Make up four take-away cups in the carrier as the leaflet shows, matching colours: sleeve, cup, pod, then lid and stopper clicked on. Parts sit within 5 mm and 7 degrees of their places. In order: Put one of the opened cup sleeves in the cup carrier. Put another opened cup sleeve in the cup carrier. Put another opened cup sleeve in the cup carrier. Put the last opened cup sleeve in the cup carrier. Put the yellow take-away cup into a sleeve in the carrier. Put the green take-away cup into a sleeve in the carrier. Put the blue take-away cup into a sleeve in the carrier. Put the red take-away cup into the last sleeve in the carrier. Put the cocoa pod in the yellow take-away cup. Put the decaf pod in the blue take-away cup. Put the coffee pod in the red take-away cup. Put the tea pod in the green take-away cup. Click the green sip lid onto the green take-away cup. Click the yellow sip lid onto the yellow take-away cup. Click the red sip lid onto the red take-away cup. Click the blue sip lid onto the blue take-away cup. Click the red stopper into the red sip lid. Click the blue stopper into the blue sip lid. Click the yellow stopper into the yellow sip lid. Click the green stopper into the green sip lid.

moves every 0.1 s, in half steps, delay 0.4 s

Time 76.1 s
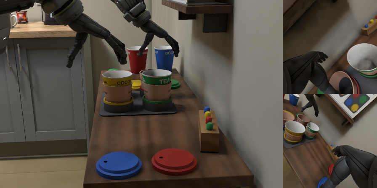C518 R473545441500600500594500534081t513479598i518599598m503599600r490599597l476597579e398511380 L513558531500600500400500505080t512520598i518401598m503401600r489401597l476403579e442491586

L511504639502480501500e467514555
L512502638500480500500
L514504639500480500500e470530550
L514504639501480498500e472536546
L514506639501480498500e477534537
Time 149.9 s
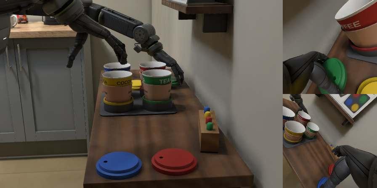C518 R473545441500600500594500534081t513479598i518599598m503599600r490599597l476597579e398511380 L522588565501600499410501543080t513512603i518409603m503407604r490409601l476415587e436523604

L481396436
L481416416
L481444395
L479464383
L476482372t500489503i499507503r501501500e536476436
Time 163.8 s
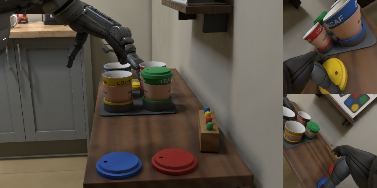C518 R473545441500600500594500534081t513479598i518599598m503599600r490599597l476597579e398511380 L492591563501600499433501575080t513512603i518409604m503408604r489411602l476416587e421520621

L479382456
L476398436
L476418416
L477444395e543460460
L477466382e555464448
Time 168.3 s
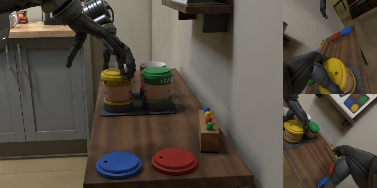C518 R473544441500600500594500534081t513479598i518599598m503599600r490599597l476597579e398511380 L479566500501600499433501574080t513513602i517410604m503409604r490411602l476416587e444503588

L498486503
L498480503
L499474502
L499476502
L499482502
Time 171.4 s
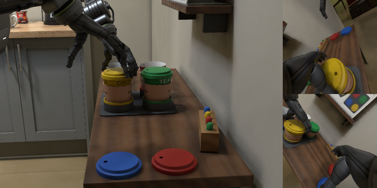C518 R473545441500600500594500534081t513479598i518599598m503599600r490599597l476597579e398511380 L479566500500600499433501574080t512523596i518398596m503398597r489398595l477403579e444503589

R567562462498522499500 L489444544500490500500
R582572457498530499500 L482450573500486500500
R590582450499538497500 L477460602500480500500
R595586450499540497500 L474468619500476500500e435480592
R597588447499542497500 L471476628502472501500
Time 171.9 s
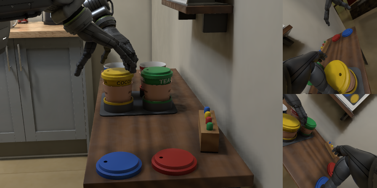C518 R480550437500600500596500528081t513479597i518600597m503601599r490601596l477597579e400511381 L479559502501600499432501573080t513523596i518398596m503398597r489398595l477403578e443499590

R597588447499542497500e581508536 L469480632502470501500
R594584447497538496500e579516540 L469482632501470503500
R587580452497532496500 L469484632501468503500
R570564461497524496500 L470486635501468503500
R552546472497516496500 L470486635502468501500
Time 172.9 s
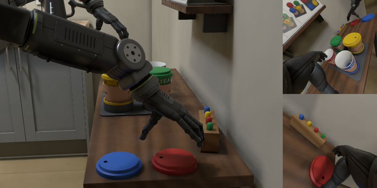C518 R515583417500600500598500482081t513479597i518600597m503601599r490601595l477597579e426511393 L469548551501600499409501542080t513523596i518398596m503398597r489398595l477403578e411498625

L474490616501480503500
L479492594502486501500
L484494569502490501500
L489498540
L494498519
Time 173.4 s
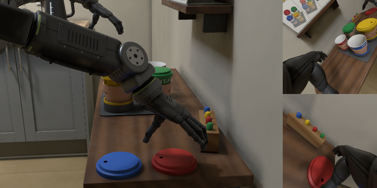C518 R516583417501600499598499482081t513479597i518600597m503601599r490601595l477597579e428512394 L464546576501600499403501525080t513523596i518398596m503398597r489398595l477403578e387506636

hold
hold
hold
hold
hold
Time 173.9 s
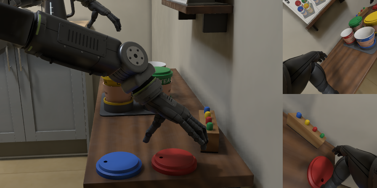C518 R516583417501600499598499482081t513479597i518600597m503601599r490601595l477597579e428512394 L461545590500600500402500518080t513523596i518398596m503398597r489398595l477403578e376512637

L498500499
L497500496
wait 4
R497512501503500499500
R496524500
R497538498
R498544499
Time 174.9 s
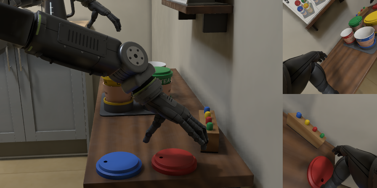C518 R516583417501600499598499482081t513479597i518600597m503601599r490601595l477597579e428512394 L461545590500600500402500518080t513523596i518398596m503398597r489398595l477403578e377512637

R498542499
R497532501
R497518501
R497508501
hold
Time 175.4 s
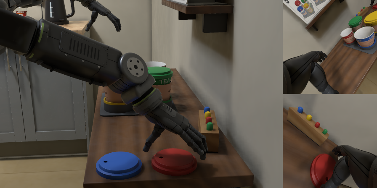C518 R516590417501600500598499482081t513479597i518600597m503601599r490601595l477597579e429514394 L461545590500600500402500518080t513523596i518398596m503398597r489398595l477403578e377512637

Rt500502501i500498501m500497502r500498502l500497502
Rt500508505i500493505m500491505r500493505l500492506
Rt500512506i500489507m500487506r500489506l500490507
Ri500489506m500488504r500488505l500493505
Rt500508503m501494503r500495502
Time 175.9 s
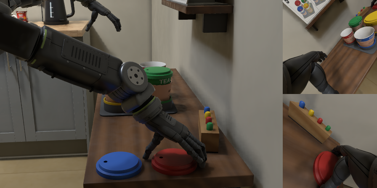C518 R516593417501600500598499482081t513479597i518600597m503601599r490601595l477597579e430516395 L461545590500600500402500518080t513523596i518398596m503398597r489398595l477403578e377512637

Rt500502501i500498501m501495502r500502500
Rt500506502i500497501m501500500r500498501 L500498500
Rt500511503i500495502m500498500r500501500
Rt500513503i499493502r500498500
Rr500499500
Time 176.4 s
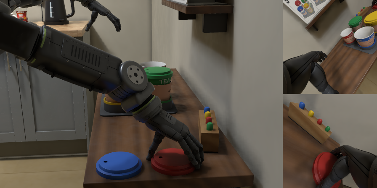C518 R516593417502600500598498482081t513486602i518591603m503593604r489590602l477585587e430516395 L461545590500600500402500518080t513523596i518398596m503398597r489398595l477403578e377512637

Ri499492503m500496501
R498502499
hold
hold
R498490499
R497476501
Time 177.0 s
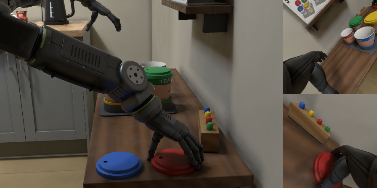C518 R516593417502600500598498482081t513488602i518592603m503593603r489591601l477585587e429516395 L461545590500600500402500518080t513523596i518398596m503398597r489398595l477403578e377512637

R497456514
R491438532
R486428561t499510503
R483424587
R485428609e526464524
R488434619t499512503i500494502m500498500r501496501
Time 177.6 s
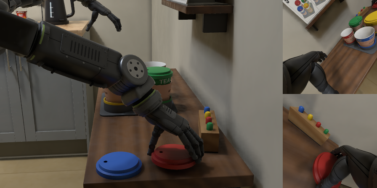C518 R516588418501600500598499482081t513488603i518591603m503593604r489591601l477585587e429514395 L461545590500600500402500518080t513523596i518398596m503398597r489398595l477403578e377512637

R488438627
R489442629
R489444629
R491446630
R491446630
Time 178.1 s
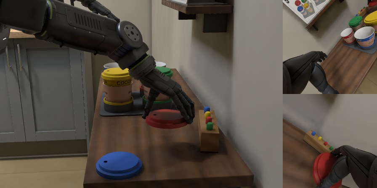C518 R513574438501600500598499482081t512487602i518590604m503592604r489590602l477585587e431508397 L461545590500600500402500518080t513523596i518398596m503398597r489398595l477403578e377512637

R493448631
R492454633e551470588
R491460635t501511503m500497501e547458600
R490470637e543456611
R489480638e535454621
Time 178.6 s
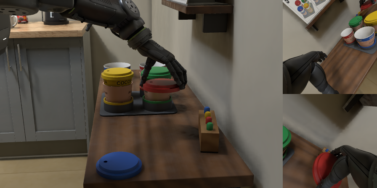C518 R512563463501600500598499482081t512487602i518591604m503592604r490590602l477585587e442502409 L461545590500600500402500518080t513523596i518398596m503398597r489398595l477403578e377512637

R489490638e530466627
R489496638e524480628
R489500638e519498625
R488500636501498498500e514512625
R488502631e506516620
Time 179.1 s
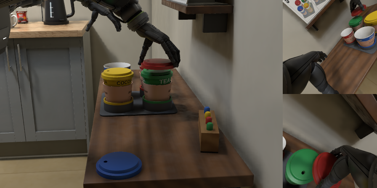C518 R511555494501600500598499482081t513487602i518591604m503592604r490590602l477585587e452494430 L461545590500600500402500518080t513523596i518398596m503398597r489398595l477403578e377511637

R489502622e500522615
R491502598
R492500571e497526567
R495500538e500522537
hold
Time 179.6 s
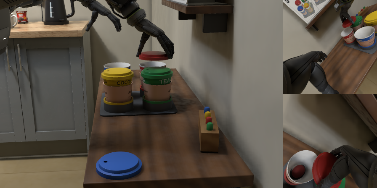C518 R509556524501600500598499482081t513487602i518591604m503592604r490590602l477585587e456492457 L461545590500600500402500518080t513523596i518398596m503398597r489398595l477403578e377512637

hold
R498498499t499511503
hold
hold
R499510497502500501500
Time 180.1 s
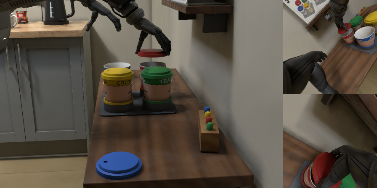C518 R508556536501600500598499482081t513487602i518591604m503592604r490590602l477585587e455496470 L461545590500600500402500518080t513523596i518398596m503398597r489398595l477403578e377511637

R500522496
R501534494
R499538493
R498536495
R497530496
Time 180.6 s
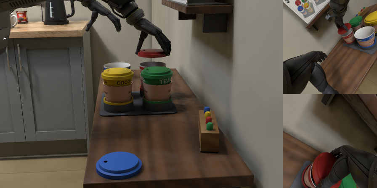C518 R508557536501600500598499482081t513487602i518590604m503592604r490589602l477585587e455497471 L461545590500600500402500518080t513523596i518398596m503398597r489398595l477403578e377512637

R498522499
R498514499
R498506499
hold
hold
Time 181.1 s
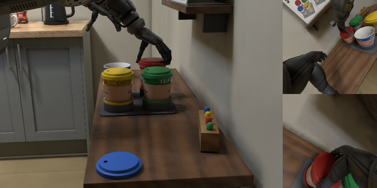C518 R509564535501600501598499482081t513487602i518590604m503592604r490589602l477585587e456501470 L461545590500600500402500518080t513523596i518398596m503398597r489398595l477403578e377512637

R497506498t499515503i500493502r500496501
R497508498t499524504i500489503m500495500r500495502e503516499
R497514498t500528504i500486504m500493501r500494502
R499520497t500529504i499483504m500490502
R499520497t500530504i499482504m500489502l500497501
hold
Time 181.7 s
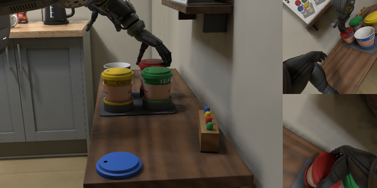C518 R509565536501600501598499482081t513487602i518591604m503592604r490589602l477585587e456502471 L461545590500600500402500518080t513523596i518398596m503398597r489398595l477403578e377511637

R499510497t501532504i499482504m501490502r501497501
R499500497
R499492497
R499484497e496482503
R497476496
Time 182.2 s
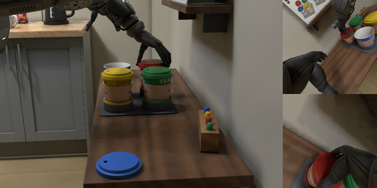C518 R508566536502600501598499482081t513487602i518590604m503591604r489589602l477583588e457503471 L460545590501600500402501518080t513523596i518398596m503398597r489398595l477403578e377511637

R497472496
R497474496
R500482496
hold
R500494496
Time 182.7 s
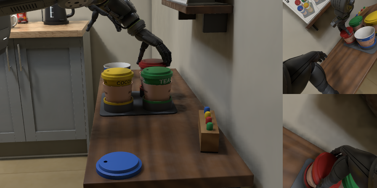C518 R509564536501600501598499482081t513488603i518590604m503591605r489589603l477582588e456501471 L461545590500600500402500518080t513523596i518398596m503398597r489398595l477403578e377512637

hold
hold
hold
hold
hold
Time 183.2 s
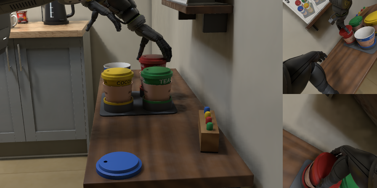C518 R509561535501600501598499482081t513488603i518590604m503591605r489589603l477582588e456499470 L461545590500600500402500518080t513523596i518398596m503398597r489398595l477403578e377512637

Rt499532504
R497498496
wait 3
R497510498
R496520500
R496528500
R496526500t499523504i500486503m500492501l500499501
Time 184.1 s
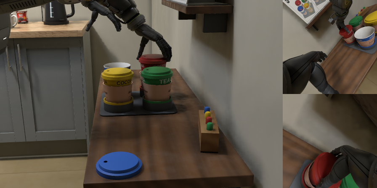C518 R509561535501600501598499482081t513488603i518590604m503591605r489589602l477582588e456499470 L461545590500600500402500518080t513523596i518398596m503398597r489398595l477403578e377512637

R497518498t500508502i500496501m500497500r500499500l500501500
Rt500499500i500501500m500501500r500501500
Rt500499499i500501499m500501499r500502499l500502499
Rt500499499i500501499m500502499r500502499l500502498
Rt500498499i500502499m500502499r500503498l500503498
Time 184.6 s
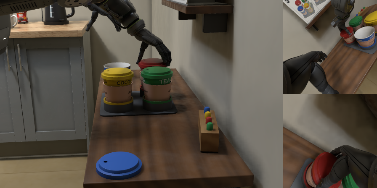C518 R508565535501600501598499482081t513488603i518590604m503591605r489589602l477582589e456501470 L461545590500600500402500518080t513523596i518398596m503398597r489398595l477403578e377512637

Rt500494497i500508495m500505497r500506496l500506496
Rt501490494i499512491m500509494r500508495l500511493
Rt501492495i499513490r500509494l500510493
Rt499496497i500505495l499508494
Ri500500499l499505496
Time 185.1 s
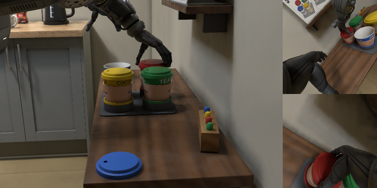C518 R509566535501600501598499482081t513485601i518592603m503594603r489593601l477585587e456502471 L461545590500600500402500518080t513523596i518398596m503398597r489398595l477403578e377512637

Ri500498502
Rl500502498
Rr501500500
hold
hold
R498488499
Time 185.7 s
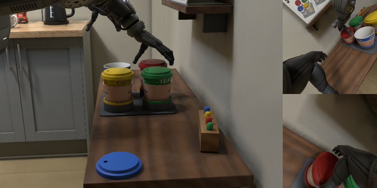C518 R508566535501600501598499482081t513476596i518602596m503603597r489603594l476599577e456502471 L461545590500600500402500518080t513523596i518398596m503398597r489398595l477403578e377512637

R497474496
R498456492
R495448481e494460483
R492452454e493446464
R487462426500502500500t500502501i500498501m500498501r500498501l500498502
R483478396500504500500t500505503i500496502
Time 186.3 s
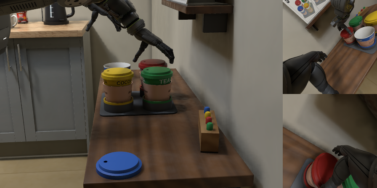C518 R508564535501600501598499482081t513476596i518602596m503603597r490603594l476599577e456501470 L461545590500600500402500518080t513523596i518398596m503398597r489398595l477403578e377512637

R479490378500504500500t500502501i500498501l500499501
R476500367500504500500t500506503i500496502m500498501
R476504363499504502500t500514505i500493503m500496501
R476510363499506502500t500499499i500501499m500500501
R476512363m500501500
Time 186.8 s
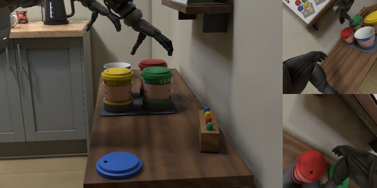C518 R506556523502600501598499481081t513479598i518599598m503601598r490601595l476598578e455491460 L461545590500600500402500518080t513523596i518398596m503398597r489398595l477403578e377512637

R475518364499506502500t500491496i500505498
R475524364e458506391
R475532364499506502500
R474538366
R475542369499506502500
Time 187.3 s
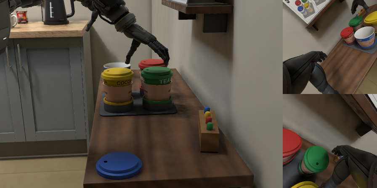C518 R502557494502600501598498478081t513481598i518599598m503600599r490601595l476598578e451488435 L461545590500600500402500518080t513523596i518398596m503398597r489398595l477403578e376512637

R474544371499506502500
R476544372e433558403
R473544372497506501500e424574402
R473546372e416582409
R474546371498506499500e411572422
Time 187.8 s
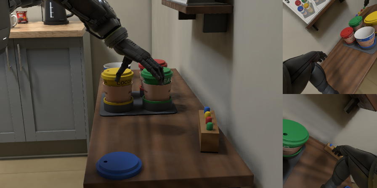C518 R497564467501600501597499475081t513479597i518600598m503601599r490601595l476598578e441491412 L461545590500600500402500518080t513523596i518398596m503398597r489398595l477403578e376512637

R476546372e408564435
R478544373500504500500e406554443
R476544379500504500500
R479540387
R482532410
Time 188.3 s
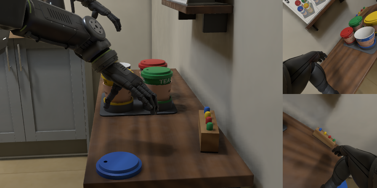C518 R492574440501600500596499471081t513479597i518600598m503601599r490601595l476598578e424506392 L461545590500600500402500518080t513523596i518398596m503398597r489398595l477403578e377512637

R486522435498502499500
R491512463
hold
hold
hold
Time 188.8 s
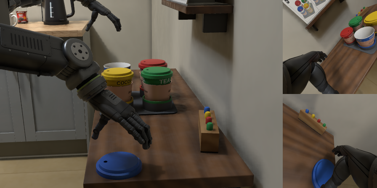C518 R487583416501600501595499470081t513479597i518600598m503601599r490601595l476598578e406514383 L461545590500600500402500518080t513523596i518398596m503398597r489398595l477403578e377511637

hold
hold
hold
R498498503
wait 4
R500510500
